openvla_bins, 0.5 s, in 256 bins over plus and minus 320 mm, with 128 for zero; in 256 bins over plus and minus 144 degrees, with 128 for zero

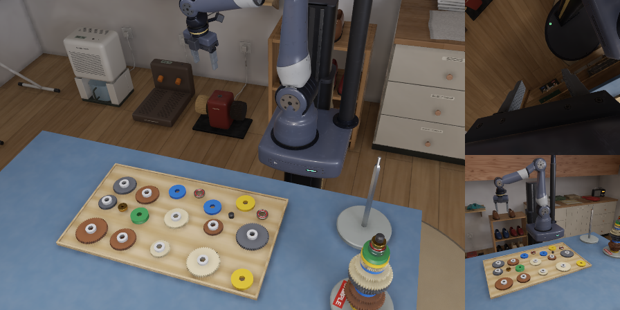R -93 -320 1509, 12 66 74, 79 39 -48, 72. Base. Camera 1017, -6 -73 -68

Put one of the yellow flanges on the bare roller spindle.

142 174 99 135 152 140 156 128 128 128
